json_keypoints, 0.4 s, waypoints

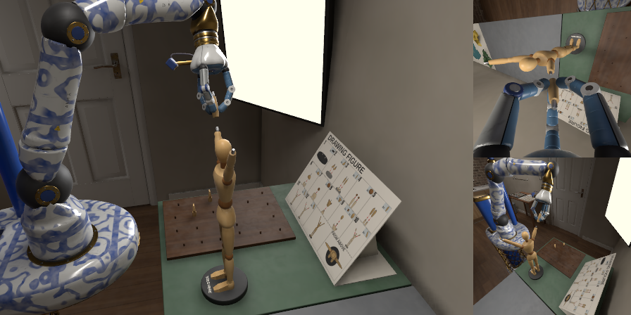R 457 75 488, 1 -52 -85, 49 74 -45, 12, tips 0 -13 145, 14 8 146, -11 7 146. Base. Camera 334 -772 828, 18 85 -49, 98 -21 -2
{"arm": {"points": [456.4, 137.2, 590.3, 449.3, 62.6, 495.3, 465.2, 86.5, 480.7], "thumb": [0.0, -13.0, 145.2], "index": [13.9, 7.7, 145.7], "middle": [-11.3, 7.1, 145.6]}, "base": [0.0, 0.0, 0.000]}

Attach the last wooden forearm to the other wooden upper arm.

{"arm": {"points": [455.8, 130.7, 586.3, 451.1, 59.9, 489.0, 461.0, 74.6, 479.8], "thumb": [0.0, -3.7, 140.3], "index": [-0.5, 0.4, 138.3], "middle": [2.6, 0.7, 137.7]}, "base": [0.0, -0.1, 0.000]}
